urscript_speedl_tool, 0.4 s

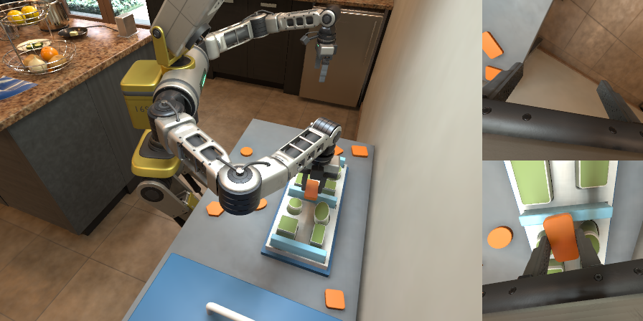R 209 653 589, 0 100 0, 97 0 -25, 37. L 313 536 1106, 0 100 0, 4 0 100, 110. Base. Camera 767, 0 68 74, 100 0 0

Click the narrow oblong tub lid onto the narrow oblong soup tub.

speedl(in_tool([-0.235, 0.068, 0.001, 0.01, 0.00, 0.26]), a=5) # right
rq_move(192) # right
speedl(in_tool([0.000, 0.000, 0.000, 0.00, 0.00, 0.00]), a=5) # left
rq_move(0) # left
set_base([0.000, 0.000, 0.000])
